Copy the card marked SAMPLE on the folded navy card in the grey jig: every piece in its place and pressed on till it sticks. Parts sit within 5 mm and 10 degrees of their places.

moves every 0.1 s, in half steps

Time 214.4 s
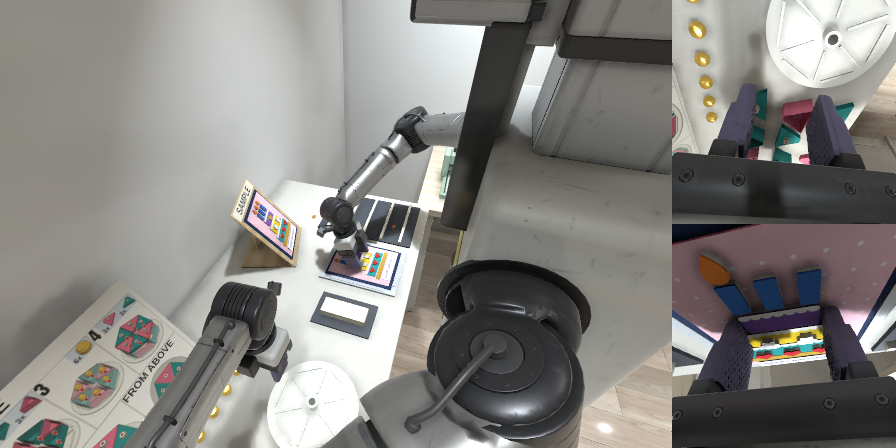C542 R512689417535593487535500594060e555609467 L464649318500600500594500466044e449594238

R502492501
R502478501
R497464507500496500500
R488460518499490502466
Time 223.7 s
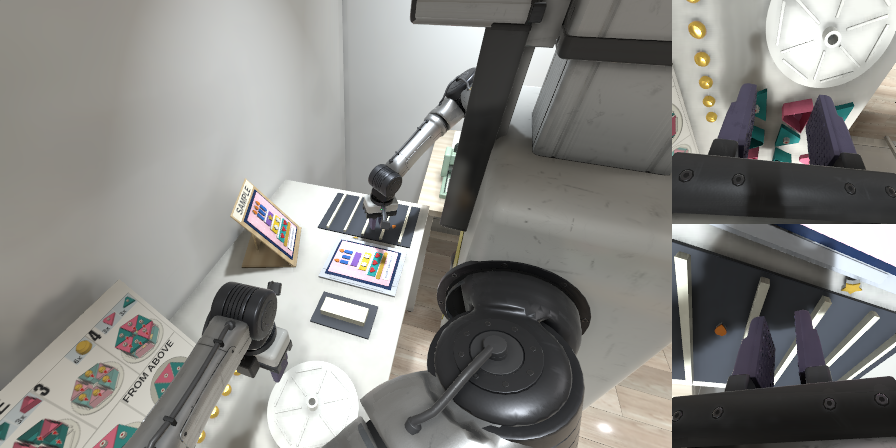C542 R530681449493600507401494489021e590588476 L464649318500600500594500466044e449594238

R597500552485592490500
R571500539488568493500
R547498525492542494500
R521500512495520496500
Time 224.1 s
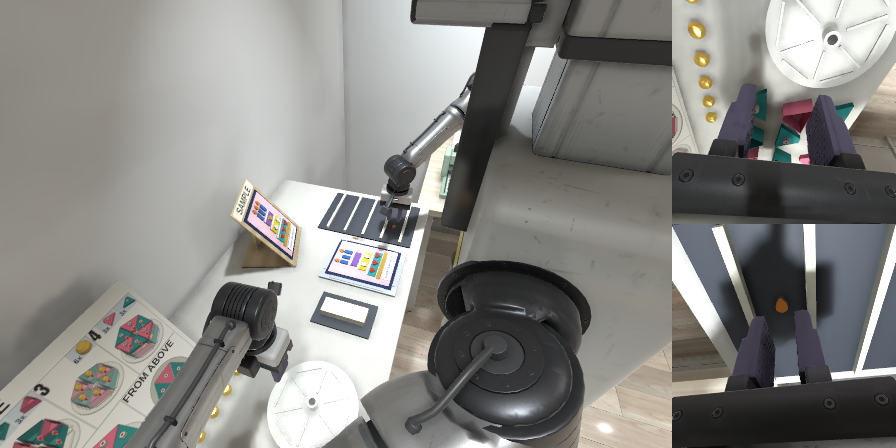C542 R544681456500600500405499532021e604583474 L464649318500600500594500466044e449594238

hold
hold
hold
R498504499
R500510500
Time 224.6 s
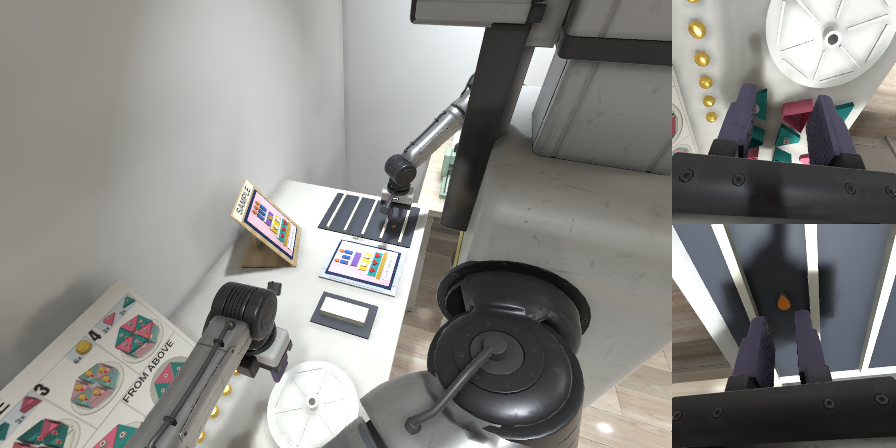C542 R544681456500600500406500533021e604582474 L464649318500600500594500466044e449594238

R501524498
R501534498
R500538500e473514504
R499536502
